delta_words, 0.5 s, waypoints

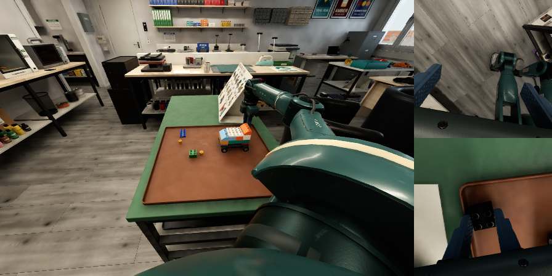R 220 407 663, 1 100 0, 17 0 -99, 30. L -407 276 -142, 0 100 1, 71 0 70, 110. Base. Head -44 37. Camera 1299, 0 60 80, 100 0 0

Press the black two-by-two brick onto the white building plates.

R right 4 up 37 near 27 tipaway 0 close 30
